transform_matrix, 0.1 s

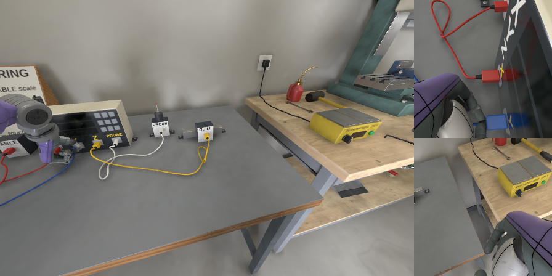R 437 -282 254, -25 56 -79, 88 -21 -43, 15, tips 17 26 107, 17 68 108, 6 44 75, -10 40 66. L 519 555 26, 62 -16 -77, 53 -64 56, 0, tips 16 -37 105, 19 -54 107, 7 -43 66, -10 -41 58. Base. Camera 202 15 383, 80 15 -57, 19 -98 0
right matrix: 0.401 0.881 -0.251 0.437 0.804 -0.207 0.558 -0.282 0.439 -0.425 -0.791 0.254; gripper: 0.015; thumb: 0.017 0.026 0.107; index: 0.017 0.068 0.108; middle: 0.006 0.044 0.075; ring: -0.010 0.040 0.066
left matrix: 0.578 0.531 0.620 0.519 0.755 -0.637 -0.159 0.555 0.310 0.559 -0.769 0.026; gripper: 0.000; thumb: 0.016 -0.037 0.105; index: 0.019 -0.054 0.107; middle: 0.007 -0.043 0.066; ring: -0.010 -0.041 0.058
base: 0.000 0.000 0.000

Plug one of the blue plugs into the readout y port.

right matrix: 0.402 0.880 -0.252 0.439 0.804 -0.208 0.557 -0.281 0.438 -0.427 -0.791 0.253; thumb: 0.017 0.025 0.107; index: 0.017 0.069 0.108
left matrix: 0.578 0.523 0.626 0.532 0.751 -0.640 -0.159 0.561 0.318 0.562 -0.763 0.028; thumb: 0.018 -0.044 0.103; index: 0.020 -0.045 0.104; middle: 0.007 -0.043 0.063; ring: -0.010 -0.041 0.057
